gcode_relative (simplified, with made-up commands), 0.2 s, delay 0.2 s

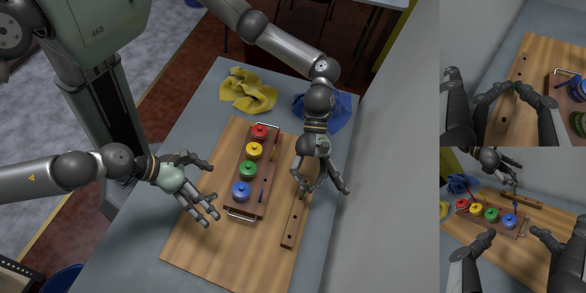R 526 -129 998, 60 57 -57, 70 -72 1, 59, tips 0 -39 145, 23 103 129, 0 38 147, -23 102 129. L 727 43 930, 38 -66 -64, -87 -50 1, 0, tips 0 11 145, 23 -92 138, 0 -7 146, -23 -93 138. Base. Camera 751 -401 1664, -33 46 -83, 81 59 1

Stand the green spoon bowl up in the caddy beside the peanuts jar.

T1 G91 G1 X0.0 Y0.0 Z0.0 A0.0 B0.0 C0.0 S59.6
T2 G91 G1 X-33.8 Y-3.9 Z10.4 A0.0 B0.0 C-1.4 S0.0
T2 M100 (index) 0.0 2.0 1.3
T2 M100 (ring) 0.0 4.8 2.6
